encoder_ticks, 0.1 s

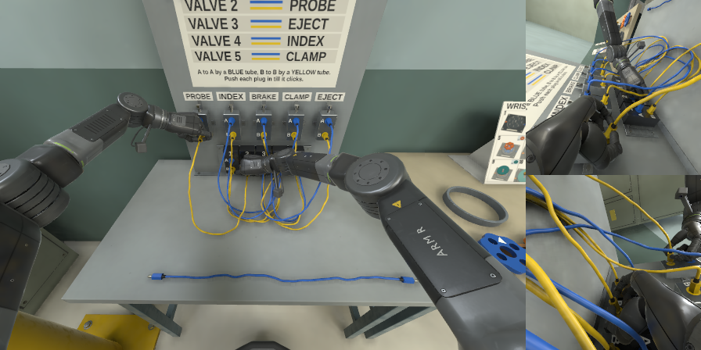R joints 92 1 -131 41 21 24 44, 698 66 54, 61 21 -76, -8 98 20, 2, tips 19 34 106, 20 58 108, 7 45 63, -10 44 55, -22 42 51. L joints 93 34 -84 45 135 -60 -105, 701 216 208, 55 -20 -81, 7 98 -20, 3, tips 17 -34 106, 18 -58 108, 7 -45 62, -10 -43 56, -22 -42 50. Torso joints 264. Base. Head 0 38. Camera 112 2 562, 75 0 -66, 0 -100 0
3093,2057,558,2510,2285,2319,2546,2,19,34,106,20,58,108,7,45,63,-10,44,55,-22,42,51,3101,2439,1096,2558,3589,1362,851,3,17,-34,106,18,-58,108,7,-45,62,-10,-43,56,-22,-42,50,264,0,0,2048,2049,2476

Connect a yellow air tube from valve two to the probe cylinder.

3066,2037,570,2428,2239,2376,2578,0,20,52,96,22,42,98,7,45,63,-10,44,55,-22,42,50,3100,2401,1106,2480,3599,1324,811,0,18,-42,102,20,-49,102,7,-46,62,-10,-44,55,-22,-42,50,265,0,0,2048,2048,2475
